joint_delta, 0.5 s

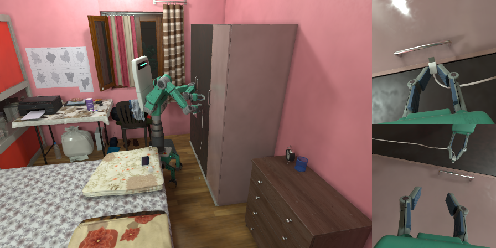R joints 152 13 -13 109 86 -71 -45, 551 -246 1100, 45 87 -21, 15 16 98, 56. L joints 101 17 88 117 10 89 3, 568 -8 1135, 99 -17 0, 0 0 -100, 16. Torso joints 232. Base. Camera 784 -2396 1892, -16 90 -41, 99 17 0

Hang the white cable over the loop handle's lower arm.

R426471641422627514453500 L500498500500500501500484 B500500500
